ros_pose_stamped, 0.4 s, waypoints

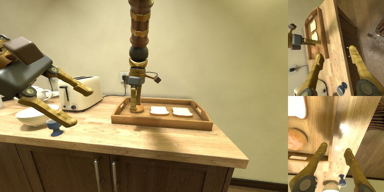R 535 -302 114, 4 5 -100, -63 78 2, 51. L 449 -82 188, -1 -69 -73, -64 57 -52, 74. Camera 165 -57 279, 76 -59 -28, -61 -79 1
right_pose: {position: {x: 0.5352, y: -0.3025, z: 0.1140}, orientation: {x: -0.331, y: 0.943, z: 0.019, w: 0.028}}
right_gripper: {position: 0.0506}
left_pose: {position: {x: 0.4489, y: -0.0823, z: 0.1876}, orientation: {x: 0.315, y: -0.875, z: 0.344, w: 0.132}}
left_gripper: {position: 0.0740}

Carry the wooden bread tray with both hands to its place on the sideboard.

right_pose: {position: {x: 0.5753, y: -0.2873, z: 0.0932}, orientation: {x: -0.382, y: 0.923, z: 0.018, w: 0.040}}
left_pose: {position: {x: 0.4565, y: -0.0882, z: 0.1683}, orientation: {x: 0.452, y: -0.769, z: 0.418, w: 0.170}}
left_gripper: {position: 0.0710}
